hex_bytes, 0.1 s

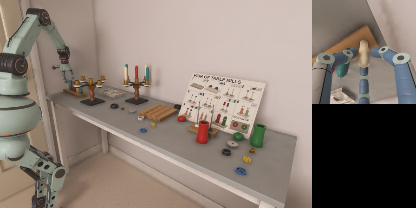R -750 374 1597, 0 100 0, 15 0 99, 28, tips 0 -21 147, 20 11 147, -20 11 147. Base. Camera 475, 1 33 94, 100 -3 0

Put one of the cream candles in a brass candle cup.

800800800800800800DC78008218007E97F480181E7F0801800800800
